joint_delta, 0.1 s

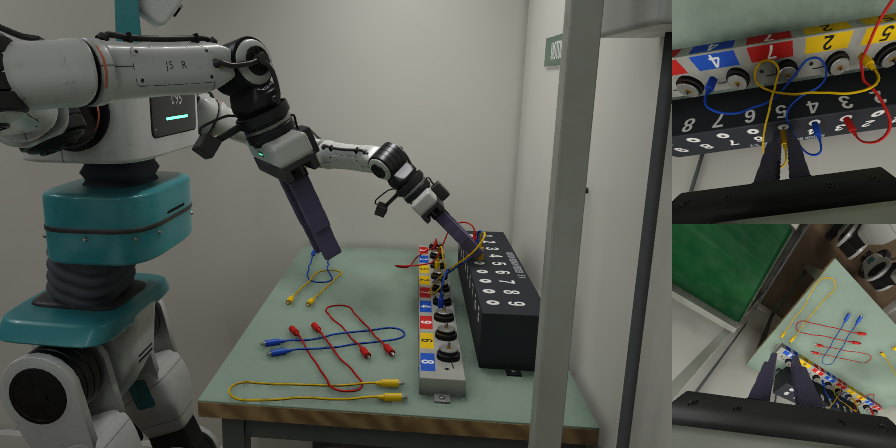R joints 114 71 -104 128 90 -70 29, 437 -236 1031, 37 20 -90, -48 87 0, 26. L joints 61 39 -68 88 34 -60 53, 687 228 908, 71 -1 -70, 1 100 0, 11. Torso joints 378. Base. Camera 551 -1053 1251, -12 97 -22, 99 12 1

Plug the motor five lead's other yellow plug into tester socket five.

R500499500499500500500500 L500498498493508499495489 B500500500
